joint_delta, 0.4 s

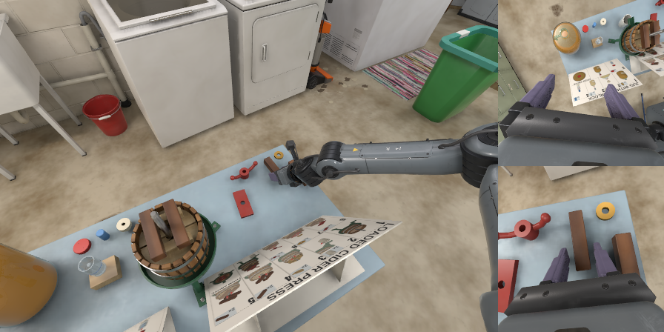R joints 91 59 -123 98 -25 -24 -62, 595 -361 24, 61 2 -79, 3 -100 0, 47. L joints 168 6 134 78 77 73 3, 434 442 563, 18 -11 -98, -48 -88 1, 94. Torso joints 641. Base. Head -29 53. Camera 225 -35 706, 53 -29 -80, -48 -88 0

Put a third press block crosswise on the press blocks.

R500500500500500500500453 B500500500 E501500
